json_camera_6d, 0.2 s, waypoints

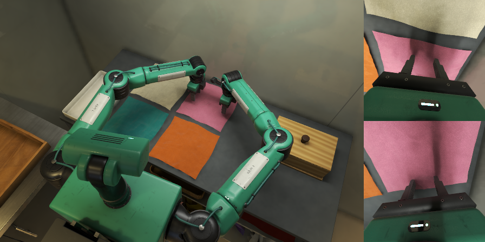R 222 -69 1357, 1 54 84, 48 -74 47, 50. L 73 -137 1404, 2 55 84, 48 -74 47, 51. Base. Camera 1132, -1 -55 -84
{"right": {"position": [0.222, -0.069, 1.357], "rotation": [-0.879, -0.394, 0.268, 0.477, -0.741, 0.473], "gripper": 0.050}, "left": {"position": [0.073, -0.137, 1.404], "rotation": [-0.880, -0.388, 0.275, 0.475, -0.741, 0.475], "gripper": 0.051}, "base": [0.000, 0.000, 0.000]}

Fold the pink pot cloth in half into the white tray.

{"right": {"position": [0.222, -0.064, 1.363], "rotation": [-0.879, -0.395, 0.268, 0.477, -0.742, 0.472], "gripper": 0.050}, "left": {"position": [0.072, -0.133, 1.409], "rotation": [-0.880, -0.388, 0.275, 0.475, -0.741, 0.475], "gripper": 0.051}, "base": [0.000, 0.000, 0.001]}
